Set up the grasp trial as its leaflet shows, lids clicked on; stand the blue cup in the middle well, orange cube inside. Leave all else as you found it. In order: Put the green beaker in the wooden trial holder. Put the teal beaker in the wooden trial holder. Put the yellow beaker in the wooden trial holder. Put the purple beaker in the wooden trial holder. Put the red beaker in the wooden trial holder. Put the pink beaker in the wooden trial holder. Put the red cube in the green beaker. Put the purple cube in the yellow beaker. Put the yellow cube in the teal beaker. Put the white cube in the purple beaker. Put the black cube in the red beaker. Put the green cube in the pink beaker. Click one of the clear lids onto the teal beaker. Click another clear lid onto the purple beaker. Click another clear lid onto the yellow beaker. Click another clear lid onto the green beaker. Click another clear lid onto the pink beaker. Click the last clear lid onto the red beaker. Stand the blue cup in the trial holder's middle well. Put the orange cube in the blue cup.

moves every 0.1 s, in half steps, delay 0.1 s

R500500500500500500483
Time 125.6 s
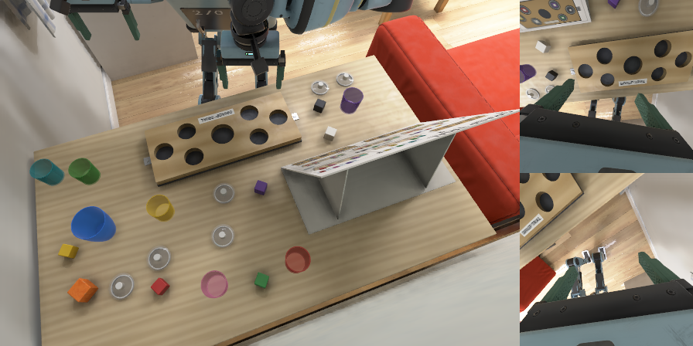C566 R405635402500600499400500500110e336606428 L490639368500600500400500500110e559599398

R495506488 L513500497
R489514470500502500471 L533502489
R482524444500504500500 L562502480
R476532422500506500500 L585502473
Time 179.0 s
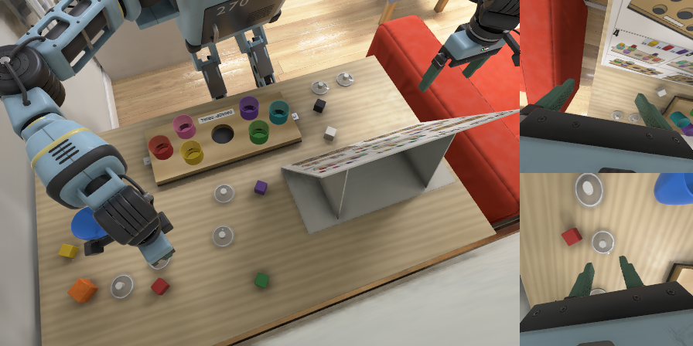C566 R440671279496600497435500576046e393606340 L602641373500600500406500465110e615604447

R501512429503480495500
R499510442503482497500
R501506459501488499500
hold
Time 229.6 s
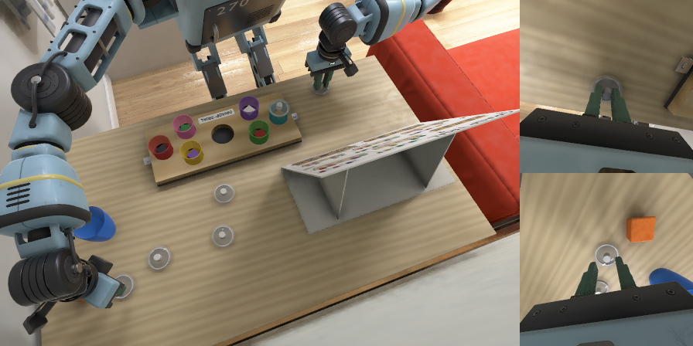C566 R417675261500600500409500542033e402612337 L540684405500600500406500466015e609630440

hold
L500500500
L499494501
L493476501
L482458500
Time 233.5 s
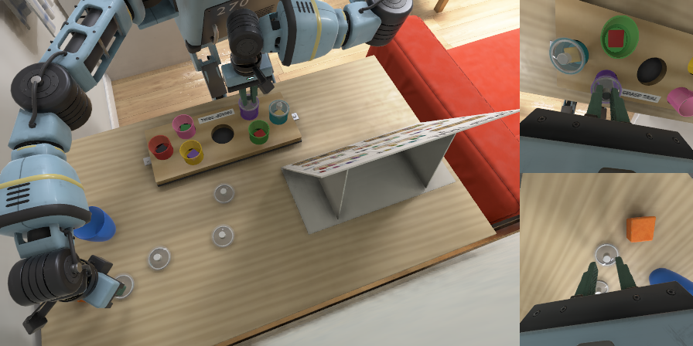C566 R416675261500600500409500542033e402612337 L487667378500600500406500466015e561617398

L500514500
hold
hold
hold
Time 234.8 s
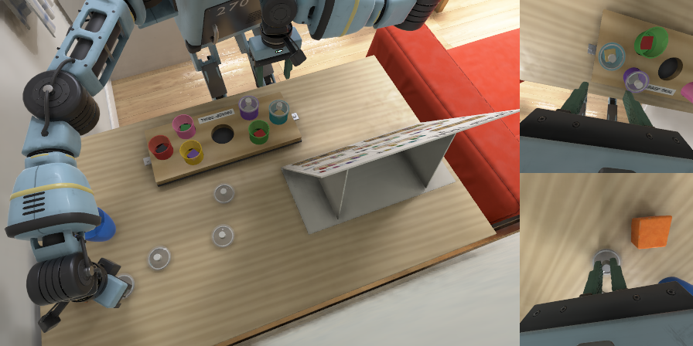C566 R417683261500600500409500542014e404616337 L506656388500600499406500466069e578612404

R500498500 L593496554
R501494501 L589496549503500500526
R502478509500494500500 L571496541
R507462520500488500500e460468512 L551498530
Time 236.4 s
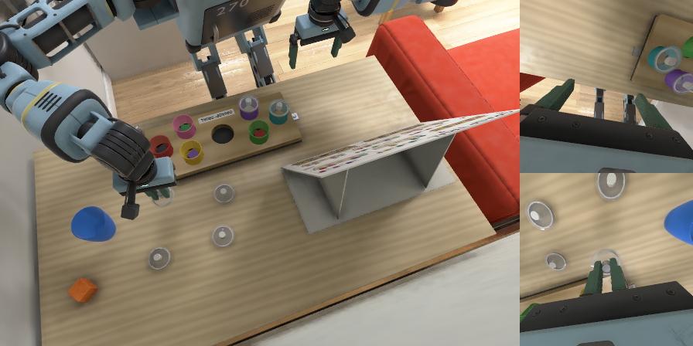C566 R440666316500600499404500472014e372608354 L530654402500600501406500466110e602613424

R542488599500464500500e500492500
R544488598501466499500e506490495
R539488586503470500500
R530490567503476500500
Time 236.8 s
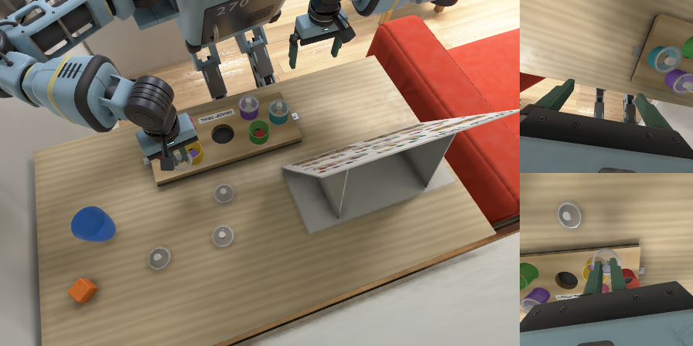C566 R448664334500600499413500451014e372607353 L530654402500600500406500466110e602613424

R520494541501484499500
R509498519
R501500504500498500500
hold
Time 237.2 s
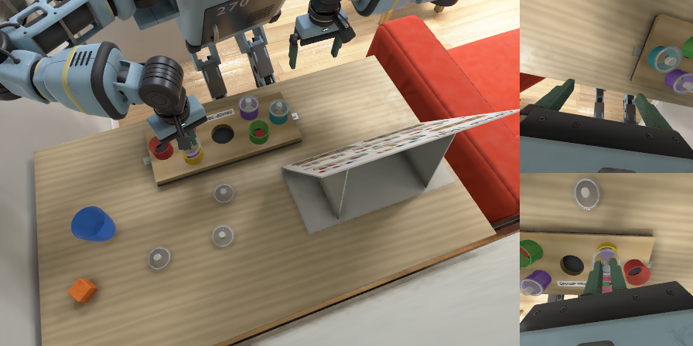C566 R451663342500600500418500443014e374607352 L530654402500600501406500466110e602613424

hold
hold
R499512501
R497526505
R497528505
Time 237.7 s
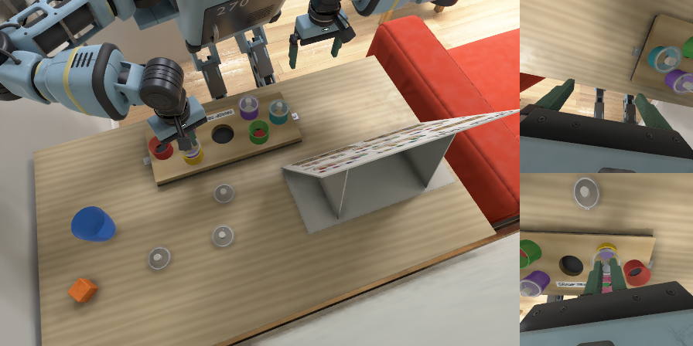C566 R451665342500600500418500443014e374608352 L530654402500600500406500466110e602613424

R499524501
R500522500
R500524500
R500528500
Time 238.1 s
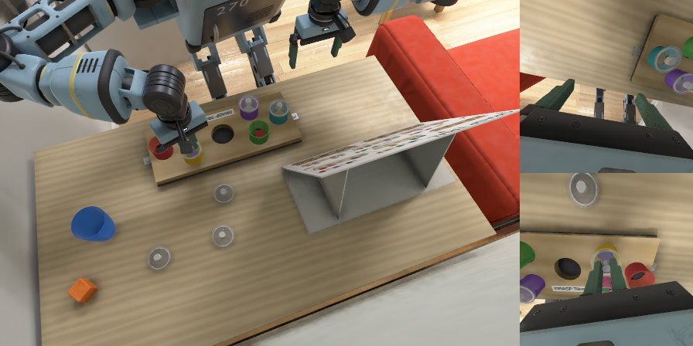C566 R451669343500600499418499443014e374609352 L530654402500600500406500466110e602613424

R500532500
hold
R500526500
R500506500
R500486500
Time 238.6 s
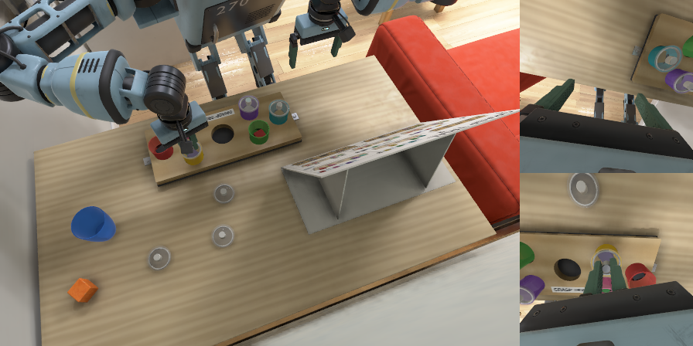C566 R451669343500600499418499443014e374609352 L530654402500600500406500466110e602613424

R500482500
hold
hold
hold
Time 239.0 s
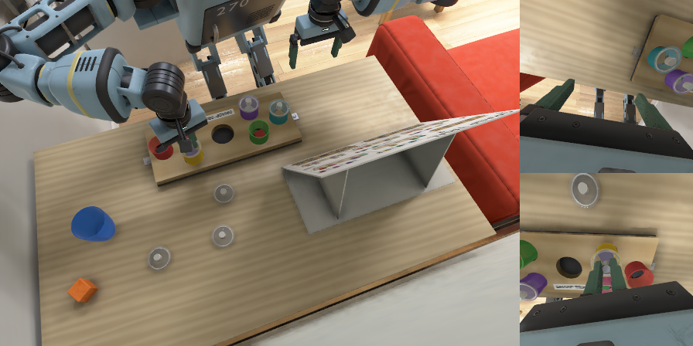C566 R451667343500600499418500443014e374609352 L530654402500600500406500466110e602613424

hold
hold
R500508500
R500518500500500500516
R500514500
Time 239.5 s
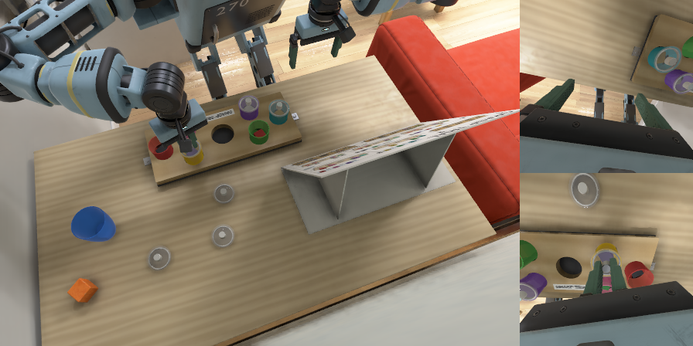C566 R451667343500600499418500443014e374609352 L530654402500600500406500466110e602613424

R500504500
hold
hold
hold
R501484499
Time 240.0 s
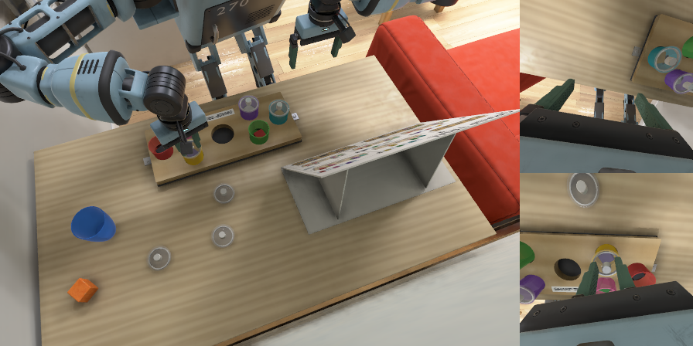C566 R451669343500600499418500443030e374609352 L530654402500600500406500466110e602613424

R503468492
R517474461e521484484
R528494429500500500503
R537508412
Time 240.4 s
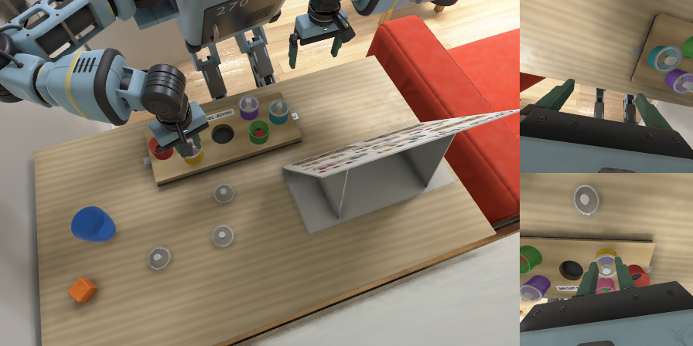C566 R453664337500600499418500443031e376608351 L530654402500600500406500466110e602613424

R538518410
R537520412500500500500
R537522412
R538524410e560504471
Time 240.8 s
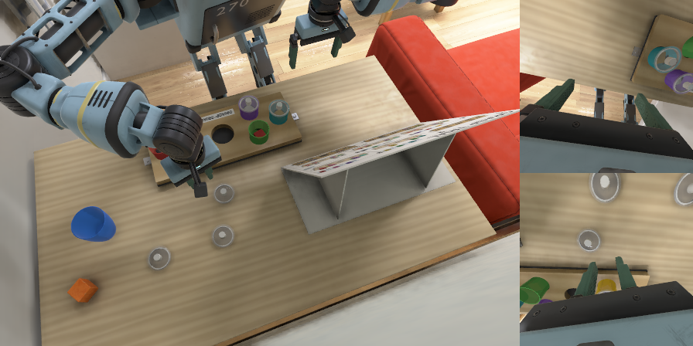C566 R461668318500600500418500443033e386609344 L530654402500600500406500466110e602613424

R538524410
R537522412
R535524419
R528518435
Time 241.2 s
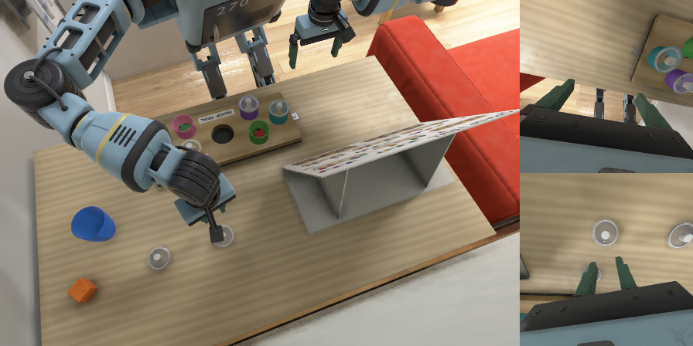C566 R469673299500600501418500443033e400610337 L530654402500600500406500466110e602613424

R518512454
R509506476
hold
hold
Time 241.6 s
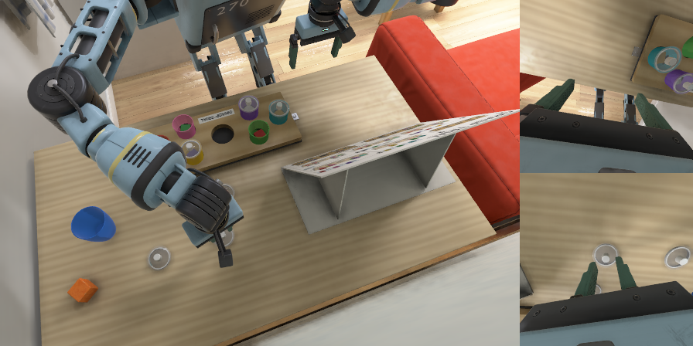C566 R472675291500600500418500443033e409612335 L530654402500600500406500466110e602613424

hold
R500518500
R501534501
R501540501
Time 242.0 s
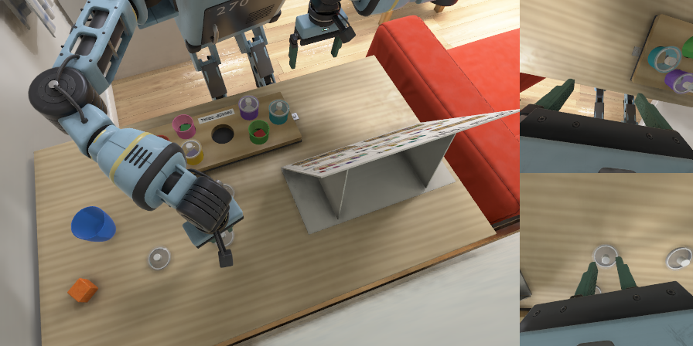C566 R473679291500600500418500443033e410614335 L530654402500600500406500466110e602613424

R501536501500500500467
R500522500
R499510501
hold
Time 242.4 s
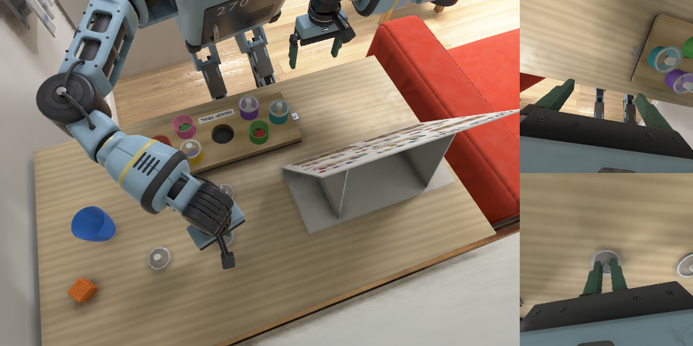C566 R473684291500600500418500443014e410616335 L530654402500600500406500466110e602613424

hold
R500500500
R500494500
R502478506
R506462519
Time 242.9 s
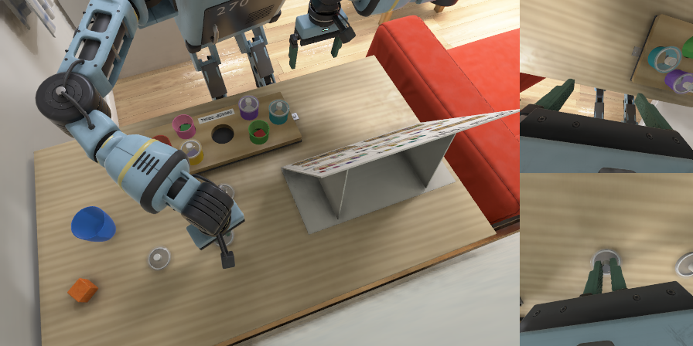C566 R473682291500600500418500443014e410615335 L530654402500600501406500466110e602613424

R514456543
R523454568e481474503
R529460587e486476502
R530470594
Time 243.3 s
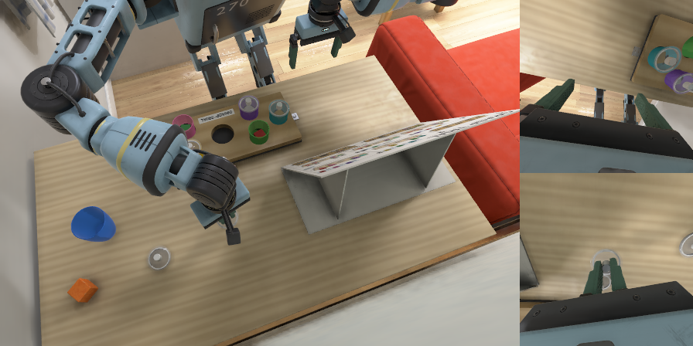C566 R476673302500600499418500443014e407611336 L530654402500600501406500466110e602613424

R531480595
R531482595
R530482597
R531482595
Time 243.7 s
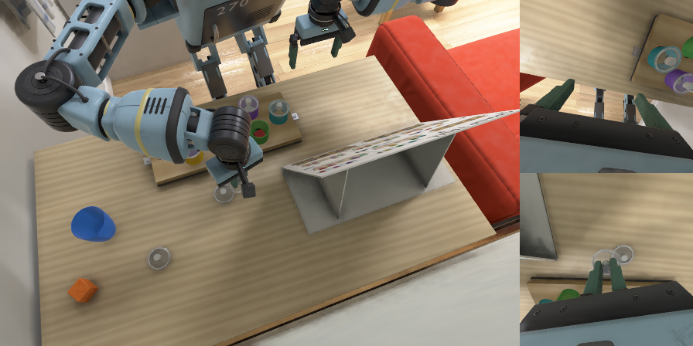C566 R483668323500600499418500443014e406609336 L530654402500600501406500466110e602613424

R532484597
R532486597e536488492
R531484595
R529484590
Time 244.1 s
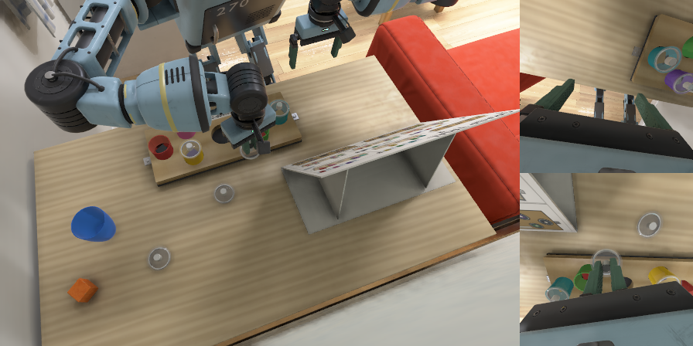C566 R490665344500600499418500443014e412608334 L530654402500600501406500466110e602613424

R523488571
R516492548
R508496525
hold
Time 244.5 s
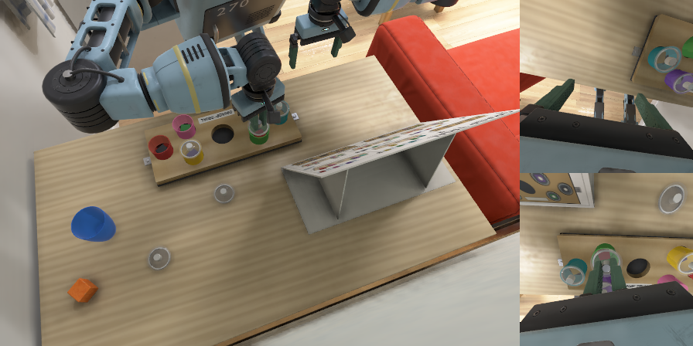C566 R494663358500600500418500443014e420606333 L530654402500600500406500466110e602613424

hold
hold
hold
R499512501
R498526504
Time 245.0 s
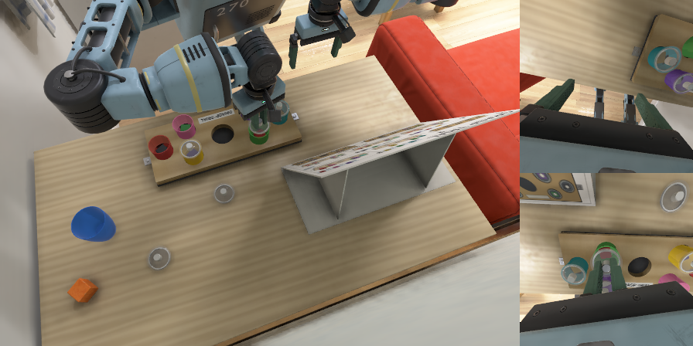C566 R494663358500600500418500443014e421606333 L530654402500600500406500466110e602613424

R498530504
R500526503
R500522500
R500522500
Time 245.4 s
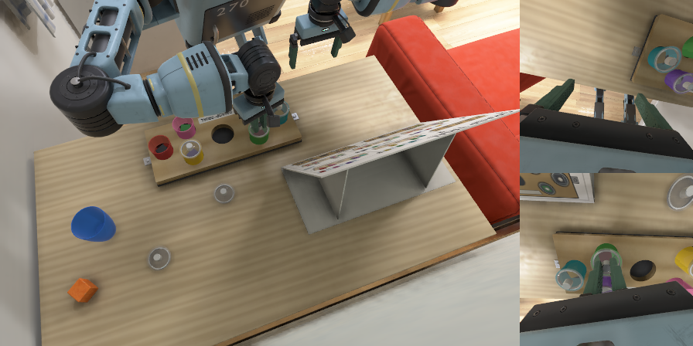C566 R494668359500600500418500443014e421610333 L530654402500600500406500466110e602613424

R500528500
R500532500
R500530500
R500526500
R500506500
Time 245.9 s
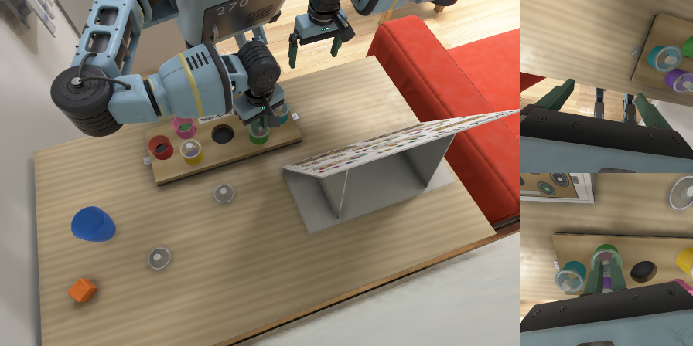C566 R494669358501600499418500443014e421610333 L530654402500600500406500466110e602613424

R500486500
R500482500e497484500
hold
hold
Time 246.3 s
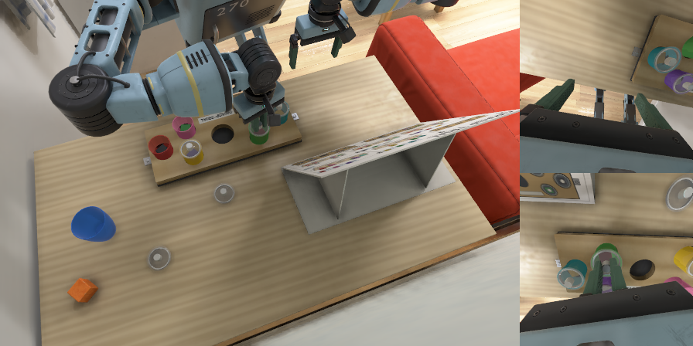C566 R494667358500600500418500443014e421609333 L530654402500600500406500466110e602613424

hold
hold
hold
R500508500
R500518500500500500516
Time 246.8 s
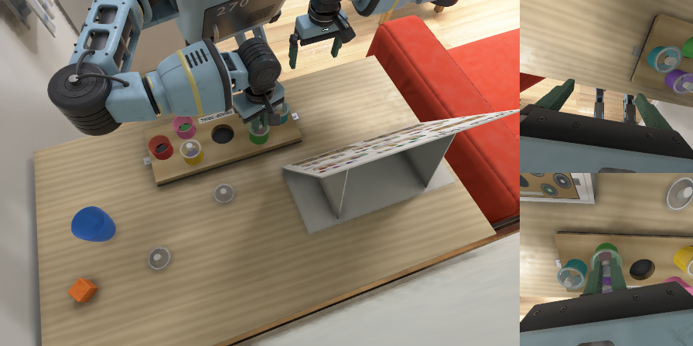C566 R494667358500600500418500443014e421608333 L530654402500600501406500466110e602613424

R500514500
hold
hold
hold
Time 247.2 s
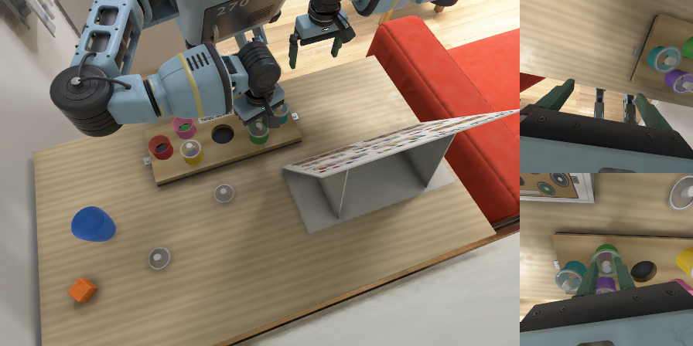C566 R494669358500600500418500443030e421609333 L530654402500600500406500466110e602613424

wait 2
R499482499
R496462493501500501500
R482460468505502506500
R464474438509504508503
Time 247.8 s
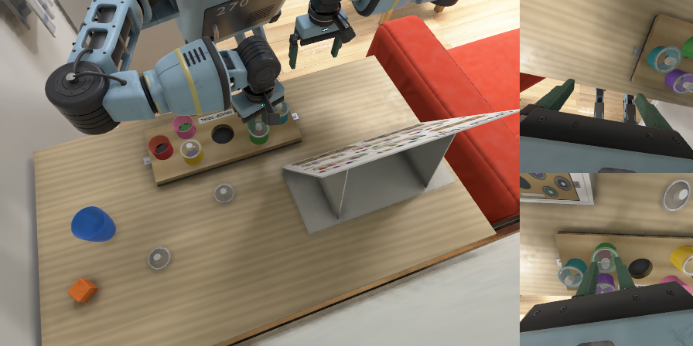C566 R494664357499600501418500442030e420607333 L530654402500600500406500466110e602613424

R454500421512506508500
R451522415512506508500
R453534416512506508500e461512508
R454536418512506508500e476510506
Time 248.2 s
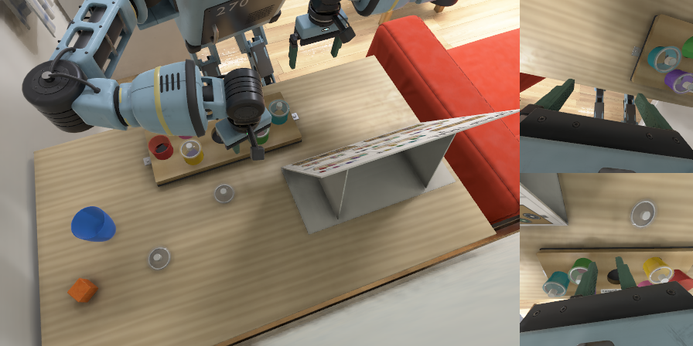C566 R484665340494599510416500446033e411608335 L530654402500600500406500466110e602613424

R454536418511504509500e480512504
R454536421509504508500e491514502
R463528437508504506500
R474520456505504503500
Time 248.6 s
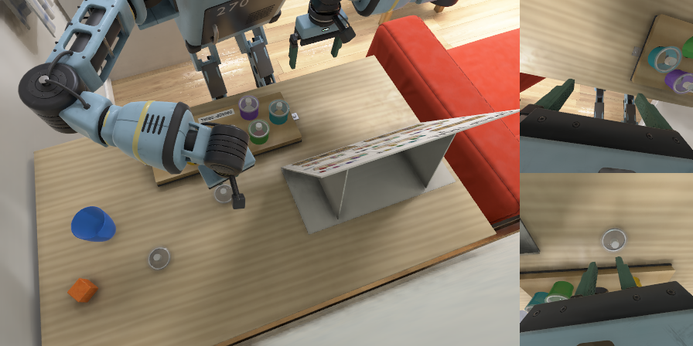C566 R474673323489598519414500449033e407611336 L530654402500600500406500466110e602613424

R489510478
hold
hold
R501500501
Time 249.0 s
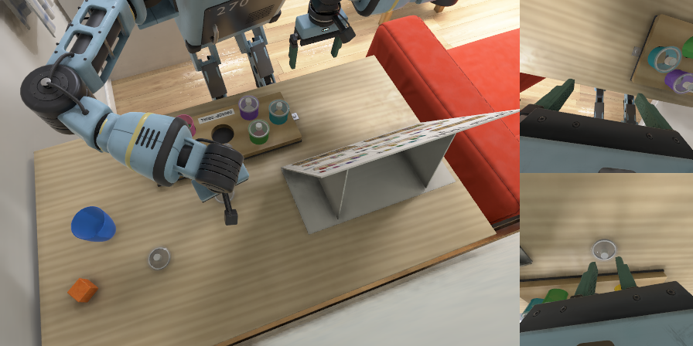C566 R471674319488597521413500450033e406612336 L530654402500600500406500466110e602613424

hold
hold
R501518501
R501534501
R501540501
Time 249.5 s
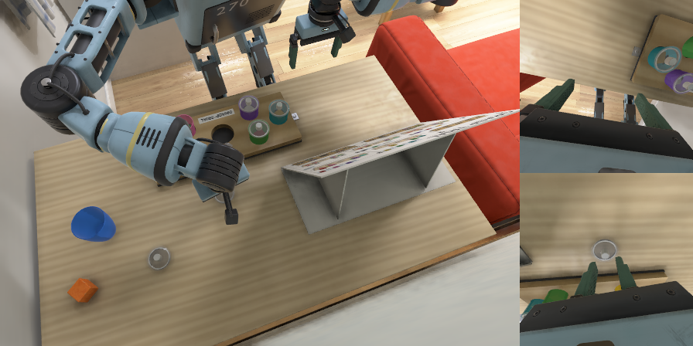C566 R472676319488597521413500450033e407612336 L530654402500600500406500466110e602613424

R500536500500500500466
R500524500
R500510500
hold
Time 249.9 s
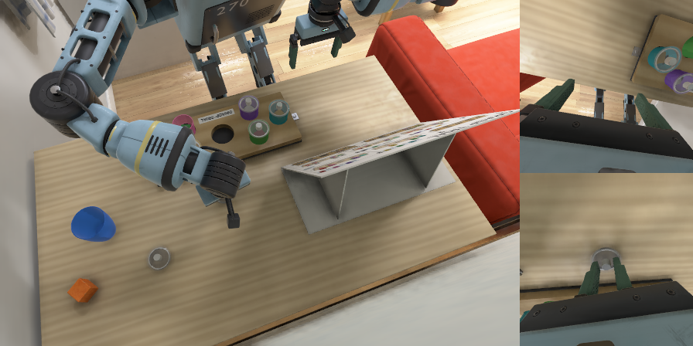C566 R472683319488597521413500450018e408616336 L530654402500600501406500466110e602613424

hold
R500498500
R499492501
R498476504
R501460513
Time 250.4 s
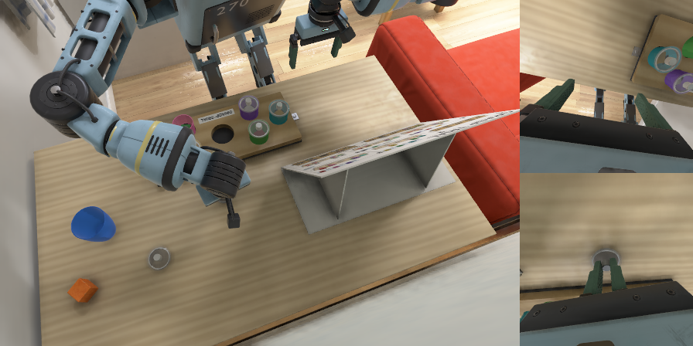C566 R472682319488597521413500450014e407615336 L530654402500600501406500466110e602613424

R499448538500502500500
R498444564501504501500
R495452585501504501500e471476507
R492462593500504500500e473480508
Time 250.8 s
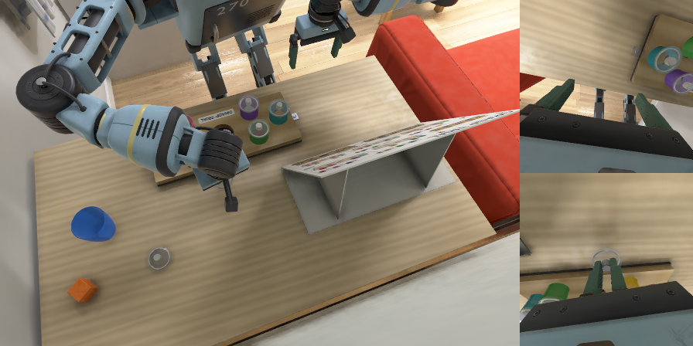C566 R471672327488597521413500452014e404612336 L530654402500600501406500466110e602613424

R477468592500504500500e465486512
R459468587503504500500e452488518
R440470574503504500500e440490526
R427470562503504500500e423490536
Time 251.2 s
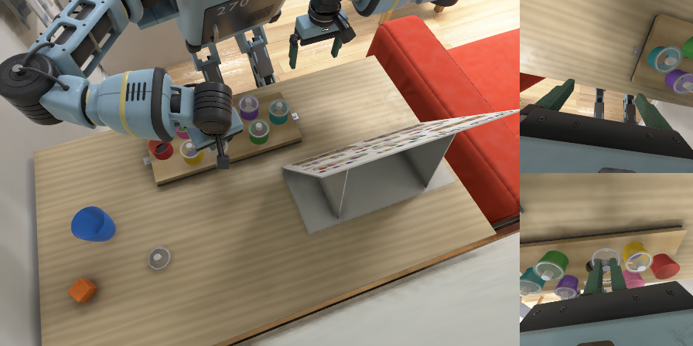C566 R465664348489597521411500454014e392607341 L530654402500600501406500466110e602613424

R419476553501504501500e417494545
R418484543501504501500e418496552
R436502530501504501500
R461516519
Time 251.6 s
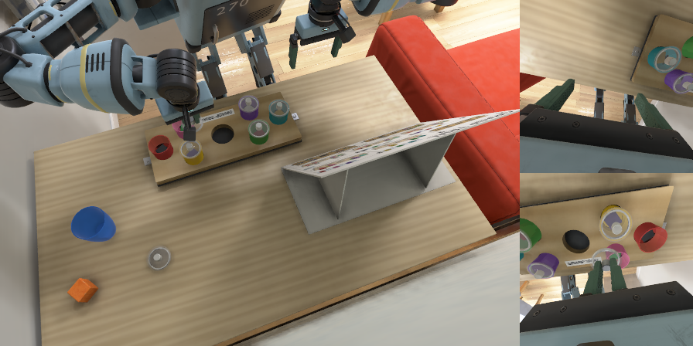C566 R450660358490597521410500457014e378606349 L530654402500600500406500466110e602613424

R483514507
hold
R500500500
hold
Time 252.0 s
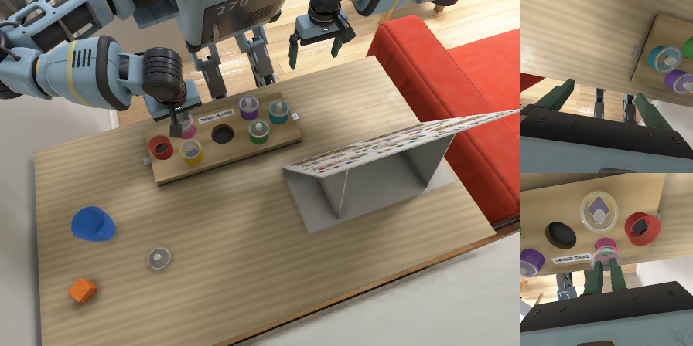C566 R445662361489597522409500458014e373607353 L530654402500600501406500466110e602613424

R499502501
R495514510
R491528516
R492530512
R496526504
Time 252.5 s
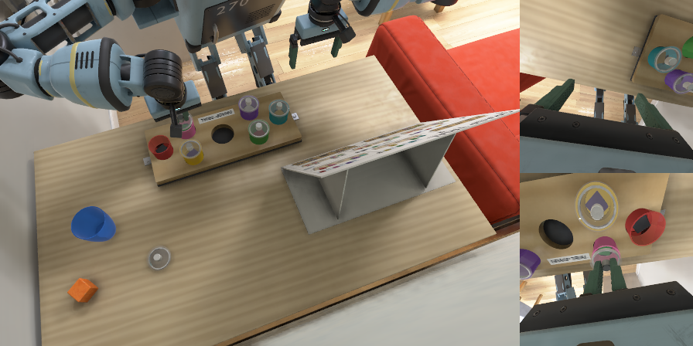C566 R443666363489597522409499458014e372608354 L530654402500600500406500466110e602613424

R500522500
R500522500
R499526501
R497530503
